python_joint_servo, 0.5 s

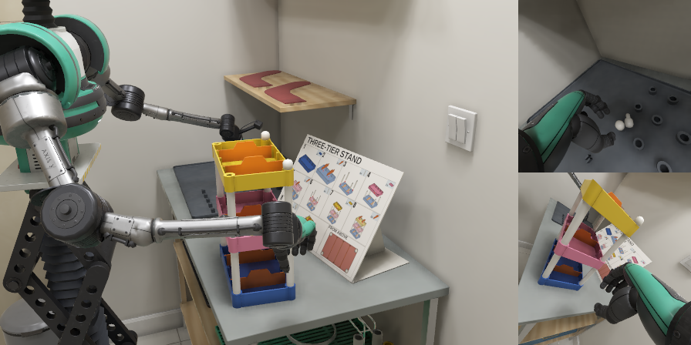R joints 20 39 -4 70 91 -81 -82, 481 -322 185, 11 28 -95, 35 89 31, 29, tips 15 25 124, 21 69 125, 4 69 125, -12 70 122, -28 72 109. L joints 22 46 -28 66 14 -59 97, 507 530 81, 22 -6 -97, -24 -97 1, 35, tips 15 -22 124, 24 -72 126, 6 -72 125, -10 -40 66, -22 -39 60. Torso joints 433. Base. Camera 321 -1188 694, 12 93 -34, 99 -14 -4
right.servo_j([0.347, 0.675, -0.061, 1.222, 1.596, -1.421, -1.427])
right.gripper.move(0.029)
right.move_thumb(0.015, 0.025, 0.124)
right.move_index(0.021, 0.069, 0.125)
right.move_middle(0.004, 0.069, 0.125)
right.move_ring(-0.012, 0.070, 0.122)
right.move_little(-0.028, 0.072, 0.109)
left.servo_j([0.376, 0.811, -0.497, 1.155, 0.241, -1.036, 1.693])
left.gripper.move(0.035)
left.move_thumb(0.015, -0.022, 0.124)
left.move_index(0.024, -0.072, 0.126)
left.move_middle(0.006, -0.072, 0.125)
left.move_ring(-0.010, -0.040, 0.066)
left.move_little(-0.022, -0.039, 0.060)
torso.move(0.433)
base.move(0.000, 0.000, 0.000)

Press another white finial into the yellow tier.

right.servo_j([0.348, 0.675, -0.061, 1.221, 1.597, -1.421, -1.428])
right.gripper.move(0.030)
right.move_index(0.021, 0.069, 0.126)
right.move_little(-0.027, 0.072, 0.109)
left.servo_j([0.407, 0.776, -0.511, 1.095, 0.219, -1.009, 1.683])
left.gripper.move(0.036)
left.move_thumb(0.015, -0.021, 0.124)
left.move_little(-0.021, -0.039, 0.060)
